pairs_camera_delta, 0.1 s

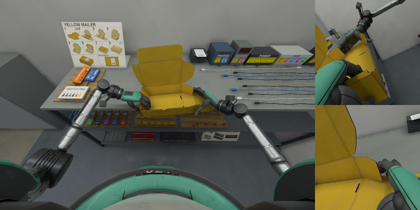R 193 -19 595, -83 26 49, 4 -86 51, 96, tips 15 -36 106, 20 129 107, 4 130 109, -13 131 104, -31 125 83. L -82 29 575, 37 68 63, -93 29 22, 26, tips 14 -38 123, 21 -78 125, 5 -80 125, -13 -80 122, -27 -81 110. Base. Head 0 50. Camera 1360, 0 -59 -80

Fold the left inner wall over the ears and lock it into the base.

R: position x=+0 y=+0 z=+0 thumb thumb_x=+0 thumb_y=+0 thumb_z=-1 index index_x=+0 index_y=+0 index_z=+0 middle middle_x=+0 middle_y=+0 middle_z=+0 ring ring_x=+0 ring_y=+0 ring_z=+0 little little_x=+0 little_y=+0 little_z=-1 | L: position x=+0 y=+0 z=+0 rotation rx=-0.1 ry=+0.1 rz=-0.6 grip=-15 thumb thumb_x=+2 thumb_y=-18 thumb_z=-7 index index_x=+0 index_y=+10 index_z=-2 middle middle_x=+0 middle_y=+3 middle_z=-1 ring ring_x=+1 ring_y=+3 ring_z=+0 little little_x=+0 little_y=+1 little_z=+0 | base forward=+0 left=+0 turn_left=+0.0 | head pan=+0.1 tilt=-0.1
